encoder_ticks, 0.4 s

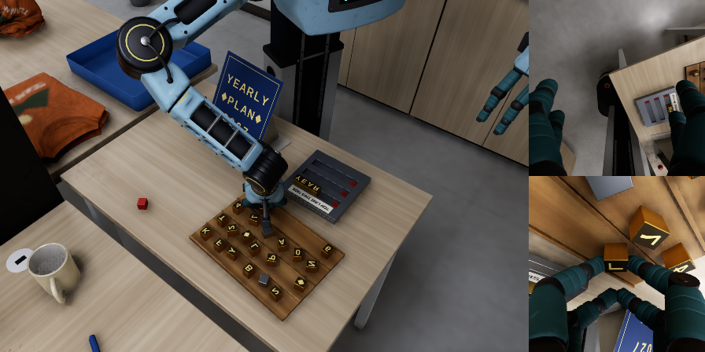R joints 41 77 -85 109 -93 67 -38, 245 -324 39, -38 19 -90, -42 -91 -1, 16, tips 19 -17 130, 19 16 131, -19 6 127, -19 -6 127. L joints 93 16 -78 77 -90 103 -29, 511 37 360, 0 0 -100, 0 -100 0, 112, tips 19 66 131, 19 -66 131, -19 -66 131, -19 66 131. Torso joints 745. Base. Camera 811 -626 836, -59 32 -75, 47 88 0
2513,2929,1081,3286,994,2808,1621,16,19,-17,130,19,16,131,-19,6,127,-19,-6,127,3104,2228,1164,2921,1020,3224,1720,112,19,66,131,19,-66,131,-19,-66,131,-19,66,131,745,0,0,2048

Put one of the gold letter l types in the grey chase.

2544,2934,1101,3354,972,2879,1651,2,19,-2,124,19,-7,120,-19,-4,122,-19,5,122,3104,2228,1164,2921,1019,3224,1719,112,19,66,131,19,-66,131,-19,-66,131,-19,66,131,745,0,0,2048
